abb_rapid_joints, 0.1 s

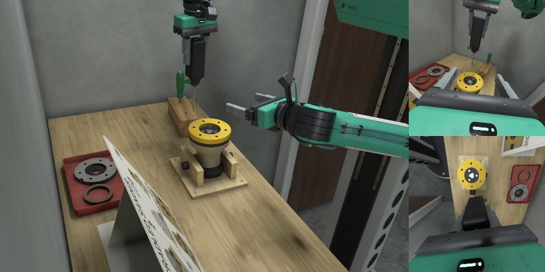R joints -14 65 1 137 63 -99 136, 337 -390 354, -1 -1 -100, 100 -9 -1, 42. L joints -6 1 -41 105 67 -53 109, 321 -200 292, 0 -99 -17, -100 0 0, 92. Torso joints 929. Base. Camera 954 381 710, -56 -65 -52, -77 63 4
T_ROB_R: MoveAbsJ [-14.4,65.3,1.3,136.6,63.0,-98.6,136.1], vmax, fine, tool0;
T_ROB_R: g_MoveTo 41.9;
T_ROB_L: MoveAbsJ [-6.4,1.5,-41.1,105.0,67.2,-52.9,109.5], vmax, fine, tool0;
T_ROB_L: g_MoveTo 92.0;
Set_torso [928.6];
Set_base [0.0,0.0,0.0];

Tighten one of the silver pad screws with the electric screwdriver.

T_ROB_R: MoveAbsJ [0.9,62.7,-15.3,140.2,62.1,-102.9,142.4], vmax, fine, tool0;
T_ROB_R: g_MoveTo 32.0;
T_ROB_L: MoveAbsJ [-6.5,1.5,-41.1,104.9,67.4,-52.9,109.3], vmax, fine, tool0;
Set_torso [929.5];
